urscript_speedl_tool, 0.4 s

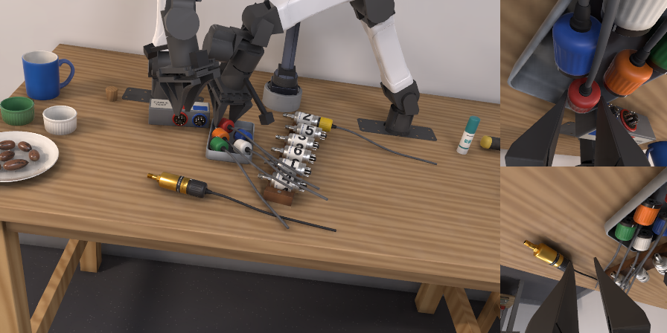R -73 519 979, 28 93 -24, 67 -1 74, 25. L 19 606 1098, -30 92 26, -85 -13 -50, 37. Camera 637, 7 55 83, 99 -13 0

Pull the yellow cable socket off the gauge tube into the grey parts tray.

speedl(in_tool([-0.003, 0.023, 0.003, -0.02, 0.00, -0.04]), a=5) # right
rq_move(171) # right
speedl(in_tool([-0.037, -0.055, -0.126, -0.06, 0.00, -0.15]), a=5) # left
rq_move(95) # left
